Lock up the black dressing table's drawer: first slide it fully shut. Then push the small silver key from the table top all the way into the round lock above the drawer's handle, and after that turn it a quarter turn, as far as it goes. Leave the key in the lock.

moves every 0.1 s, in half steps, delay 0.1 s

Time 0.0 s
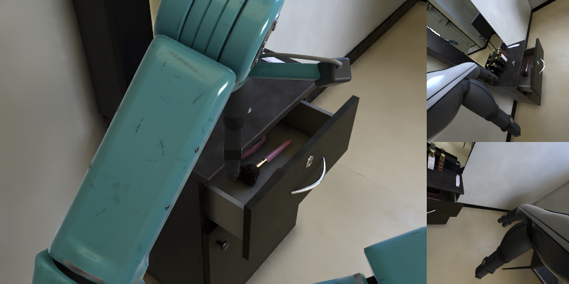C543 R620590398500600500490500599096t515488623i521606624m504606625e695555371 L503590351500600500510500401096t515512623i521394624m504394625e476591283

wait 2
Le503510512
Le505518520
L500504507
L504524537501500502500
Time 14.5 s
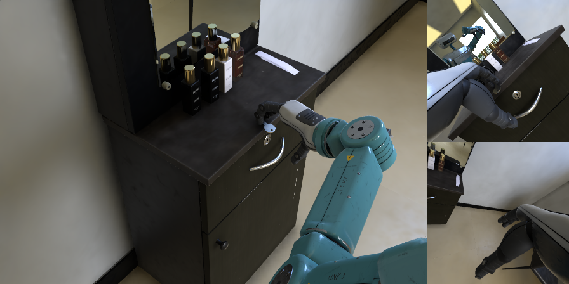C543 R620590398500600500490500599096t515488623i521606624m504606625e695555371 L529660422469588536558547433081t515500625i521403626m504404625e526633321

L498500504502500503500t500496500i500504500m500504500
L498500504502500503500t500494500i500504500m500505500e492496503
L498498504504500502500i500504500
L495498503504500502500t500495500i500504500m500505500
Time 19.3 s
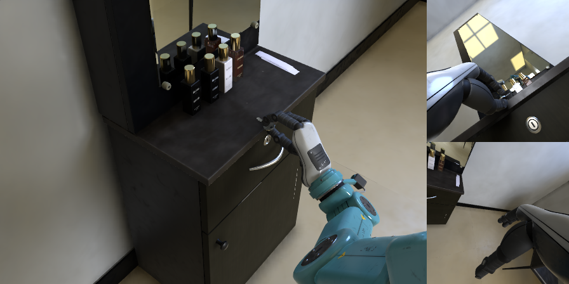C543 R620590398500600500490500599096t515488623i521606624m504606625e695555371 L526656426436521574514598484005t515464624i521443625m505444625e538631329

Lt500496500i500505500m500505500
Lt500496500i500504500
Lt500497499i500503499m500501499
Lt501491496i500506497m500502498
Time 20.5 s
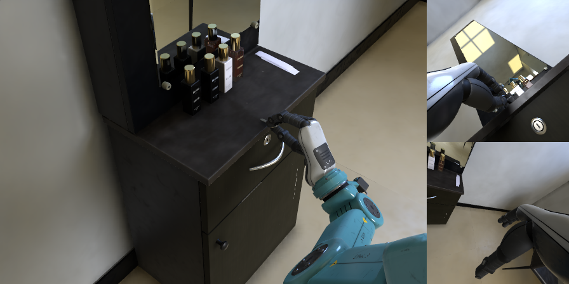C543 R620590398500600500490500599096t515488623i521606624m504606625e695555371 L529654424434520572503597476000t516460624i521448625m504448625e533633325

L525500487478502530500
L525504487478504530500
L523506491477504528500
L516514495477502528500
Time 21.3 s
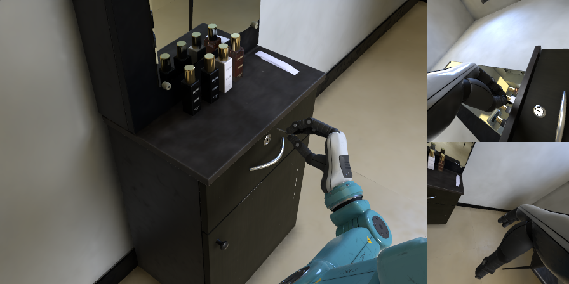C543 R620590398500600500490500599096t515488623i521606624m504606625e695555371 L536657420429514569465578449000t515460624i520448625m504448625e527634320

L505528504477502528500
L506526506477502528500
L505526504477502528500e494494506
L505526504477502528500
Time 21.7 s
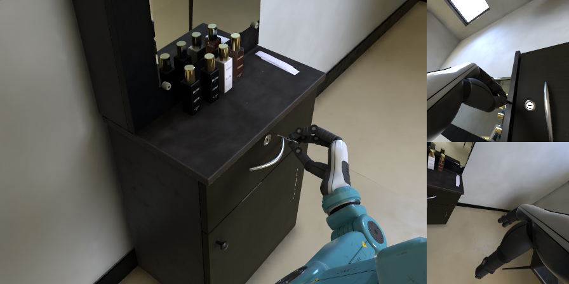C543 R620590398500600500490500599096t515488623i521606624m504606625e695555371 L538664421427509568448557436000t515460624i520448625m504448625e526633320

L505528504477502528500
L505528504476504529500
L501524506476504529500
L497520507477502528500
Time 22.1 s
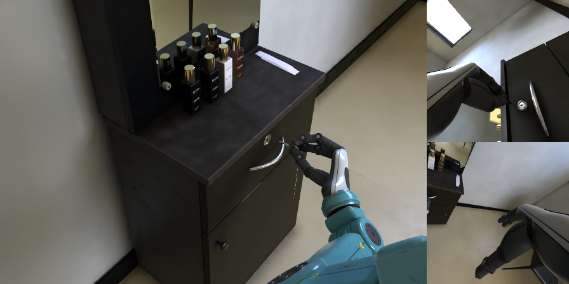C543 R620590398500600500490500599096t515488623i521606624m504606625e695555371 L538669422427505568436532430000t515460624i520448625m504448625e525633321

L493518507477502528500
L491514508477502528500
L491512508479502527500
L494508506486502516500t501487495m500506497
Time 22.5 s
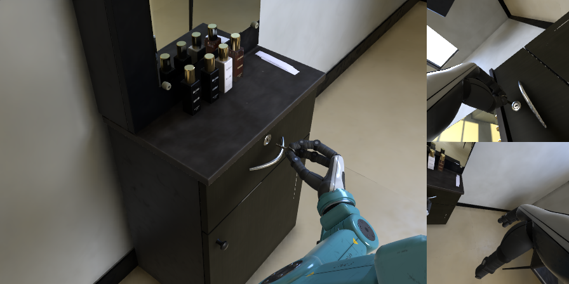C543 R620590398500600500490500599096t515488623i521606624m504606625e695555371 L537672424427501569432509428000t515460624i520448625m504448625e524632321

hold
hold
hold
L495500503500500504500
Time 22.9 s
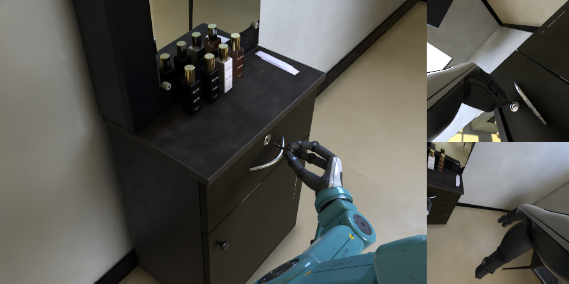C543 R620590398500600500490500599096t515488623i521606624m504606625e695555371 L536673424428500569431500428000t515460624i520448625m503448625e523632321

L491500505500498507500
L491500508500498507500
L493500507500498507500
L496502505
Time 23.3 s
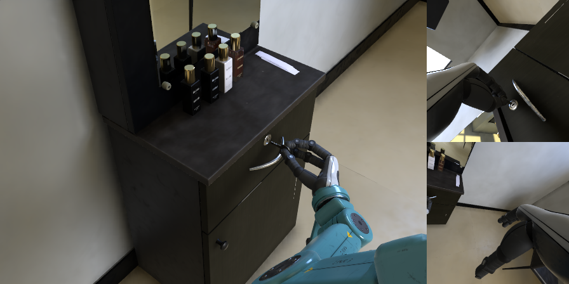C543 R620590398500600500490500599096t515488623i521606624m504606625e695555371 L534673426427496569432496427000t515460624i520448625m503448625e524631322

hold
hold
hold
L498498501497500502500
L495498503494502501500
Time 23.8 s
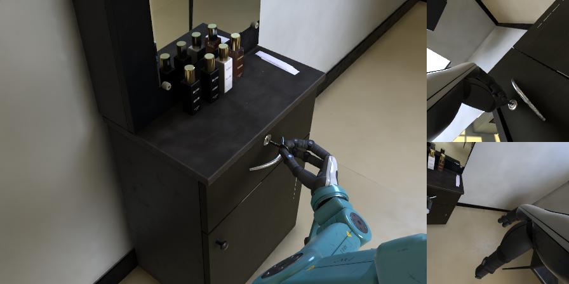C543 R620590398500600500490500599096t515488623i521606624m504606625e695555371 L534673426427496568432496427000t515460624i520448625m503448625e524631323

L495500503
L496500505
L496500505
L496500505
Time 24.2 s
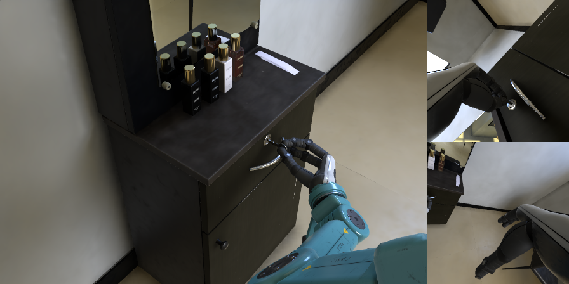C543 R620590398500600500490500599096t515488623i521606624m504606625e695555371 L533673427428497569431493428000t515460624i520448625m503448625e523631323

L495500503
L497500502
hold
hold
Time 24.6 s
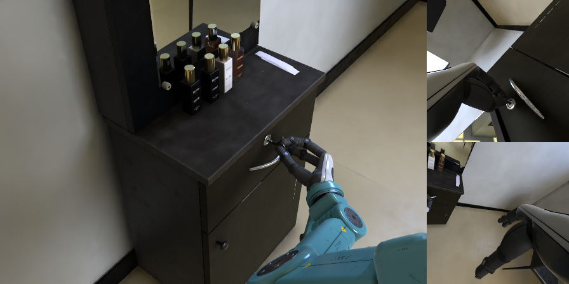C543 R620590398500600500490500599096t515488623i521606624m504606625e695555371 L533673428428497569431493428000t515460624i520448625m503448625e523631323

hold
L495500503t500487495
L491500508
L489500509
L493500507
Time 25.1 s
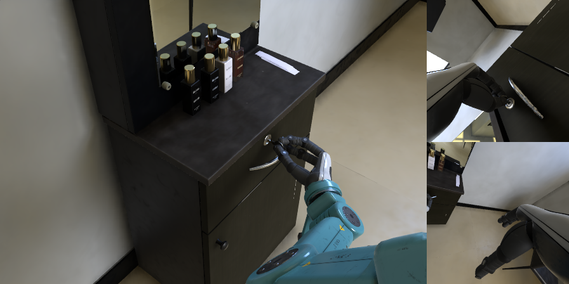C543 R620590398500600500490500599096t515488623i521606624m504606625e695555371 L531673429428497569431493428000t515460624i520448625m503448625e523630324

L491500508
L491500508
hold
hold
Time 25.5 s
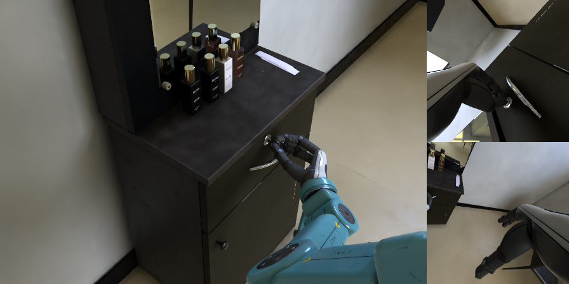C543 R620590398500600500490500599096t515488623i521606624m504606625e695555371 L530673430428498569431493428000t515460624i520448625m503449625e523630325

L494498501487498510500
L496498500475498520500
L496498500473500524500
L496498500473500524500
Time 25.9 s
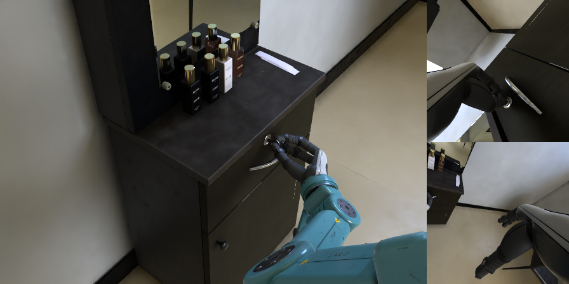C543 R620590398500600500490500599096t515488623i521606624m504606625e695555371 L530673430428499569432482429000t515460624i520448625m503449625e522630324

L496498500470500523500
L497498502470500523500
L497498502471500525500
L497498502471500525500e490484522
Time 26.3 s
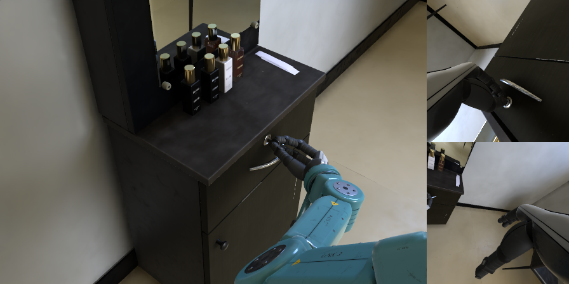C543 R620590398500600500490500599096t515488623i521606624m504606625e695555371 L530673430428501569437457435000t515460624i520448625m504449625e520629324

L497498502470500523500
L497498502470500523500
L497498502473500524500
L498498501473500524500
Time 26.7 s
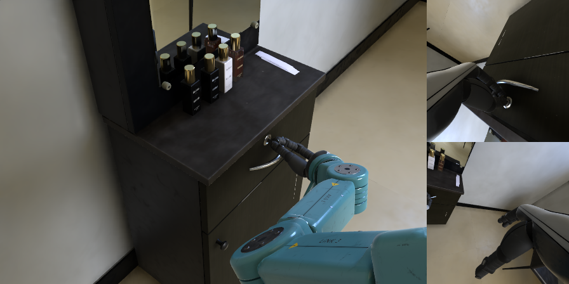C543 R620590398500600500490500599096t515488623i521606624m504606625e695555371 L530673429428503569447434447000t515460624i520448625m504449625e518625329

L497498502471502525500
L497498502471502525500
L496498500472502527500
L497498502472504527500
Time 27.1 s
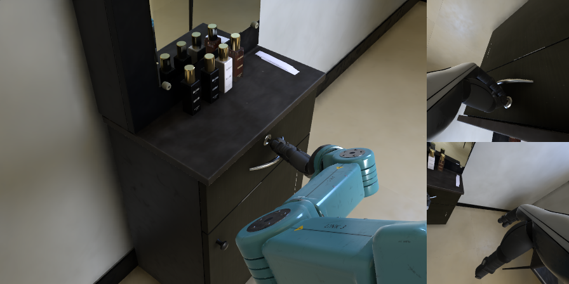C543 R620590398500600500490500599096t515488623i521606624m504606625e695555371 L530673429428504570462414465000t515460624i520448625m504449625e521622335

L497498502473504524500
L497498502473504524500
L497498502471504525500
L497496502471504525500
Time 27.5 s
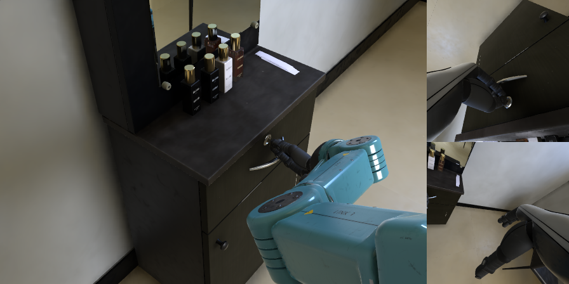C543 R620590398500600500490500599096t515488623i521606624m504606625e695555371 L529673429430505571478404485000t515460624i520448625m504449625e525620339

L497496502471504525500
L497498502473504524500
L497496502473504524500
L497496502471504525500
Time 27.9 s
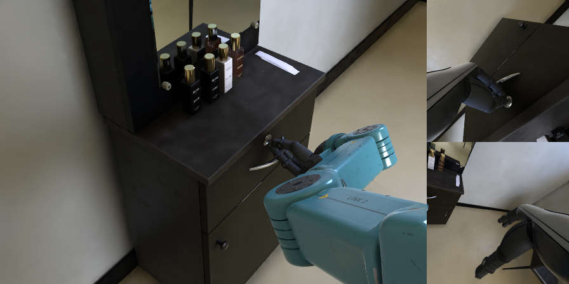C543 R620590398500600500490500599096t515488623i521606624m504606625e695555371 L529673429431507572493400503000t515460624i520448625m504449625e529618343

L497496502470504523500
L497496502470504523500
L498496504470506523500
L498498504473506521500
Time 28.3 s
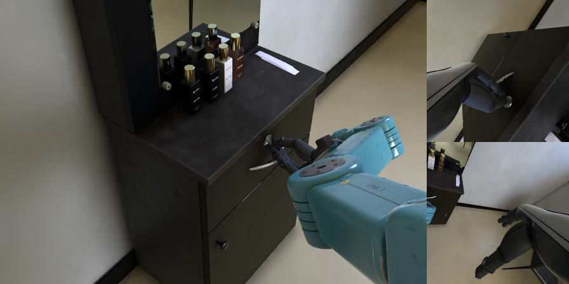C543 R620590398500600500490500599096t515488623i521606624m504606625e695555371 L529673429432510572511404524000t515460624i520448625m503449625e536615347

L498498504482502513500i500511495
hold
hold
L497498502
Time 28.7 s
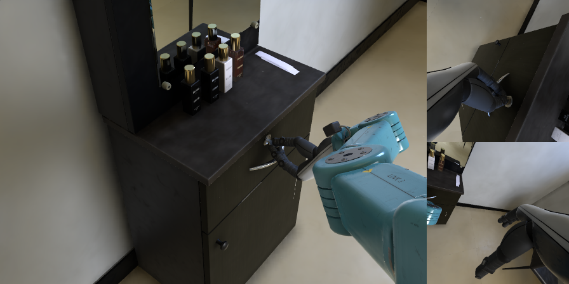C543 R620590398500600500490500599096t515488623i521606624m504606625e695555371 L529673429432513572521409536000t516460624i522447625m504450625e543614349

Lt498487495i498513495m501503498
Lt498490496i498510496m501502498
L498498501t499497499i499503499m500501500
Lt500501500i501500500m499500500
Lt500502500i501499500m499499500
Lt500502500i501498500m500498500
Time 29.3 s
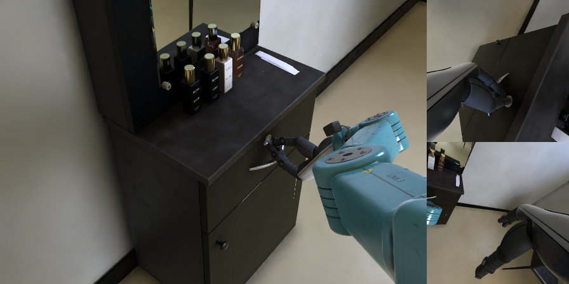C543 R620590398500600500490500599096t515488623i521606624m504606625e695555371 L529673429432513572521409536000t516461624i522445626m503449625e543614349

Lt500502500i500498499m500497500
Lt500506500i500494499m500493500
Lt500506500i499493499m500491500
hold
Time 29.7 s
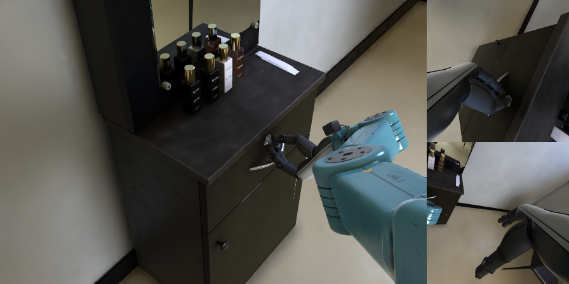C543 R620590398500600500490500599096t515488623i521606624m504606625e695555371 L529672429432513572521409536010t516466624i522440625m503443625e543613349

Li499498500
L502500499t499503501i500498501m501495501
L502500496t499504501i500497501m501493501
L507498493
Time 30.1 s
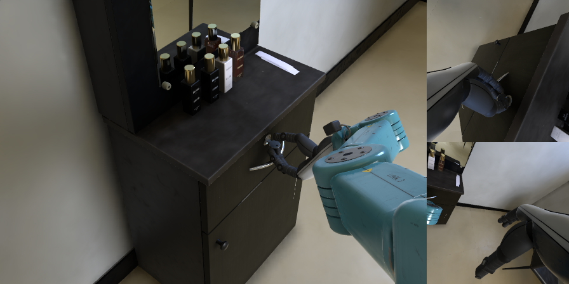C543 R620590398500600500490500599096t515488623i521606624m504606625e695555371 L530672429432513572521409536019t515470624i521436626m504437625e542614349

L517496485t500505500i500496500m500491500
L530494477m500496500
L547490462m500499500
L559486452
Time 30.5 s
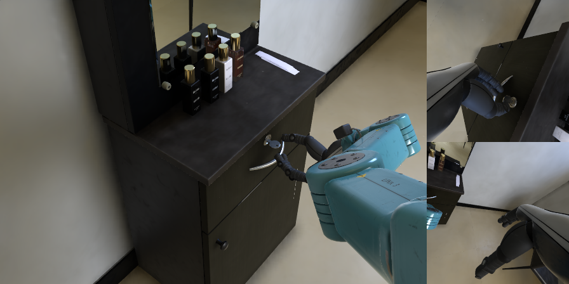C543 R620590398500600500490500599096t515488623i521606624m504606625e695555371 L536671424432513572521409536028t515475625i521432626m504430625e540616347

L561484450
L552480458501500502500
L531486474
hold
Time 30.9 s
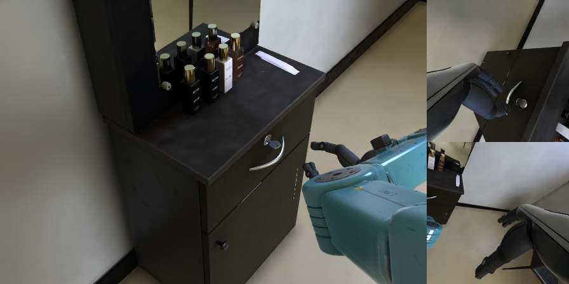C543 R620590398500600500490500599096t515488623i521606624m504606625e695555371 L546668415432513572521409536028t515475624i521432626m504431625e540618345

hold
L501500502
hold
hold
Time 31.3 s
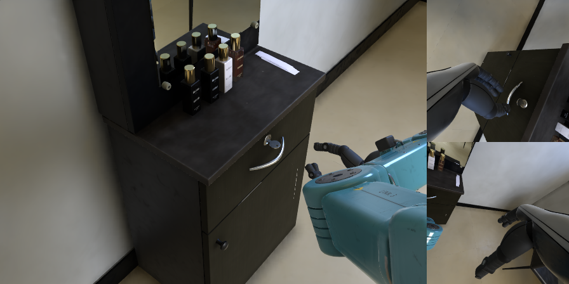C543 R620590398500600500490500599096t515488623i521606624m504606625e695555371 L547667415432513572521409536028t515475624i521432626m504431625e540618345

hold
hold
hold
hold
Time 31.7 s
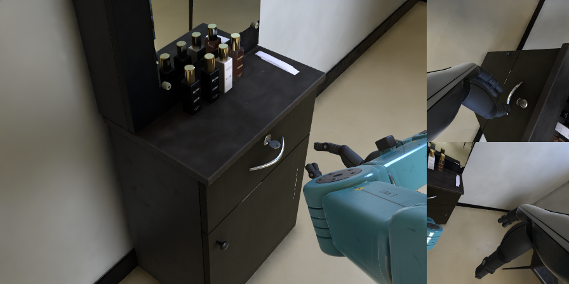C543 R620590398500600500490500599096t515488623i521606624m504606625e695555371 L547667415432513572521409536028t515475624i521432626m504431625e540618345

hold
hold
hold
hold
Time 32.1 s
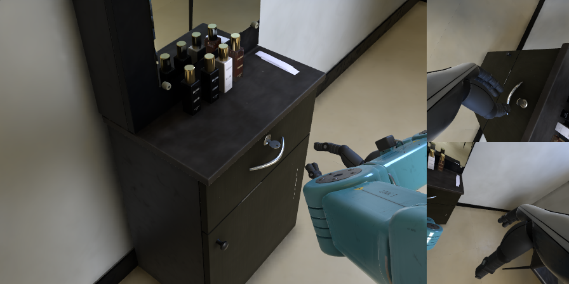C543 R620590398500600500490500599096t515488623i521606624m504606625e695555371 L547667415432513572521409536028t515475624i521432626m504431625e540618345

done
